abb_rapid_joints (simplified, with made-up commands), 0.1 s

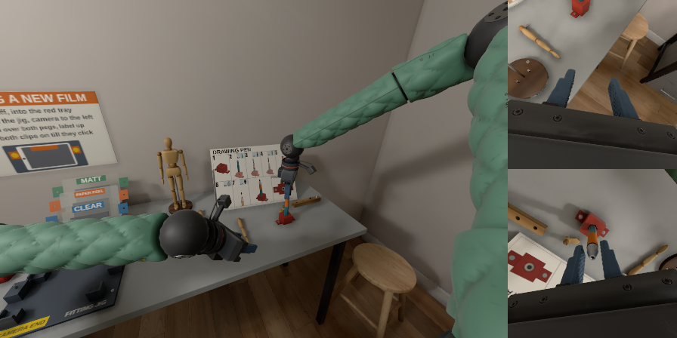R joints -29 136 9 113 122 -53 164, 684 -450 139, 0 0 -100, -70 72 0, 24. L joints 87 26 -88 136 -128 58 51, 504 -182 157, 28 -69 -67, -93 -37 0, 51. Torso joints 542. Camera 145 -42 555, 82 -39 -41, -42 -91 0
T_ROB_R: MoveAbsJ [-29.4,136.0,9.5,112.7,122.0,-53.0,164.1], v10, fine, tool0;
T_ROB_R: g_MoveTo 24.4;
T_ROB_L: MoveAbsJ [86.6,25.9,-88.4,135.9,-128.3,58.3,51.5], v10, fine, tool0;
T_ROB_L: g_MoveTo 51.2;
Set_torso [541.5];

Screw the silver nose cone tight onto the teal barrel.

T_ROB_R: MoveAbsJ [-29.8,134.9,10.5,112.6,120.9,-54.0,158.8], v50, fine, tool0;
T_ROB_R: g_MoveTo 30.4;
